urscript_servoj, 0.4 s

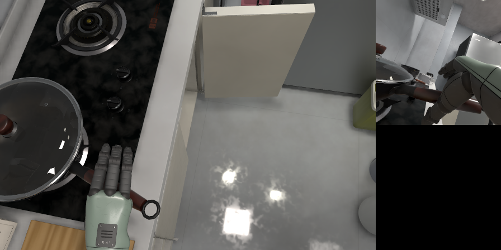R joints -47 59 89 -78 -87 46, 712 317 955, 73 -26 -63, 45 -52 73, 115, tips 19 -13 147, 27 125 149, 5 126 150, -16 126 146. Torso joints 195. Base. Camera 489 198 1615, 34 -12 -93, -49 -87 -6
servoj([-0.8141, 1.0383, 1.5503, -1.3539, -1.5186, 0.8046])
rq_move(0)
set_thumb([0.019, -0.013, 0.147])
set_index([0.027, 0.125, 0.149])
set_middle([0.005, 0.126, 0.150])
set_ring([-0.016, 0.126, 0.146])
set_torso([0.195])
set_base([0.000, 0.000, 0.0000])

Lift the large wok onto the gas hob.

servoj([-0.8240, 1.2182, 1.4744, -1.3367, -1.5513, 0.7040])
set_thumb([0.019, -0.013, 0.148])
set_index([0.027, 0.124, 0.149])
set_middle([0.005, 0.125, 0.150])
set_base([0.000, 0.000, -0.0003])
